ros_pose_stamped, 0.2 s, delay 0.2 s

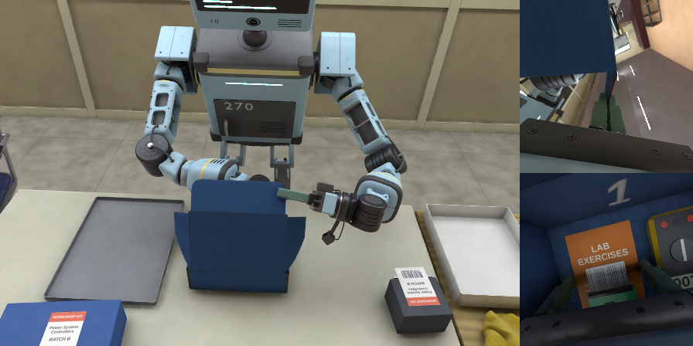R 544 29 19, 31 0 -95, 0 -100 0, 102. L 560 94 282, -12 -98 14, 77 0 64, 2. Base. Camera 1314 71 934, -78 -3 -62, -5 100 1
right_pose: {position: {x: 0.5436, y: 0.0290, z: 0.0188}, orientation: {x: -0.988, y: 0.000, z: -0.157, w: 0.002}}
right_gripper: {position: 0.1017}
left_pose: {position: {x: 0.5602, y: 0.0940, z: 0.2820}, orientation: {x: 0.611, y: 0.240, z: -0.357, w: 0.665}}
left_gripper: {position: 0.0019}
base: {forward: 0.0000, left: 0.0000, turn_left: 0.000}

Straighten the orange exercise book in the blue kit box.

right_pose: {position: {x: 0.5539, y: 0.0285, z: 0.0210}, orientation: {x: -0.988, y: 0.000, z: -0.157, w: 0.002}}
right_gripper: {position: 0.0917}
left_pose: {position: {x: 0.5605, y: 0.0939, z: 0.2813}, orientation: {x: 0.613, y: 0.243, z: -0.356, w: 0.662}}
left_gripper: {position: 0.0005}
base: {forward: 0.0001, left: 0.0000, turn_left: 0.000}
